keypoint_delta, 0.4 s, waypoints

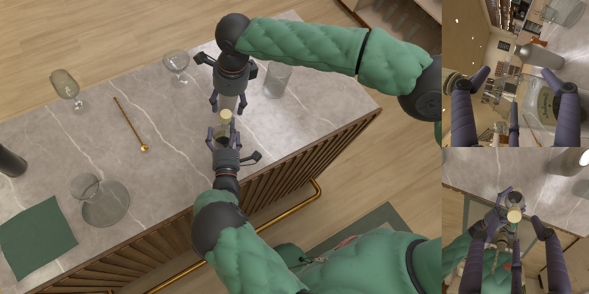R 44 681 443, 0 100 0, 11 0 99, 63. L 49 842 462, 2 0 100, 71 71 -2, 93. Camera 1047, 3 91 42, 100 -4 0

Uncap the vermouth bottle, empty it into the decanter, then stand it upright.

R501499499 L501498500492493499506506499
